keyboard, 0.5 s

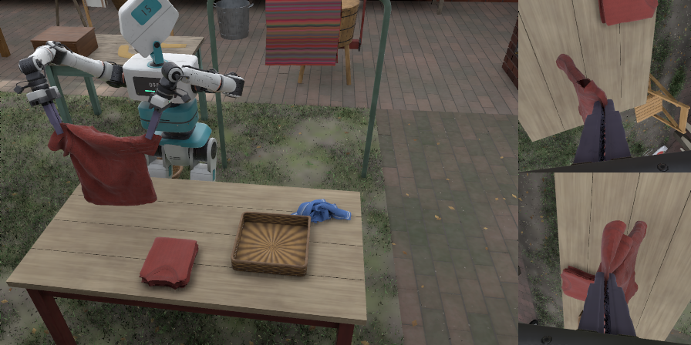R -800 882 1467, 29 90 -34, 16 30 94, 3. L -440 882 1419, -42 88 -23, -9 -29 -95, 3. Base. Camera 2106, -2 60 80, 100 3 0

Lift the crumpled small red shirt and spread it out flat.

R> a4 r12 w1 j2 z2 L> a4 f6 s4 e3 l1 z2
